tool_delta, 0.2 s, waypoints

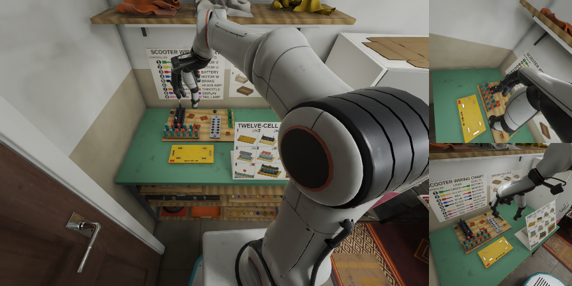R -109 391 584, -1 100 -2, -65 1 76, 72, tips 22 20 176, 33 113 178, 9 113 178, -14 57 94, -31 56 85. Base. Camera 786, 0 75 66, 100 0 0

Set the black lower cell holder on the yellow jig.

R455521490500499491501t500500500i500500500m500500500r500500500l500500500
